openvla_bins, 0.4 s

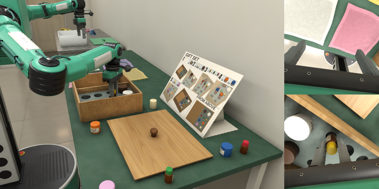R -139 -8 1042, -1 91 42, -40 38 -84, 25. L -431 -421 1514, -1 91 42, 52 37 -77, 110. Base. Camera 544, 1 -91 -42

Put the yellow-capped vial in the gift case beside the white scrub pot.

128 131 130 128 128 128 0 128 128 128 128 128 128 255 128 128 128
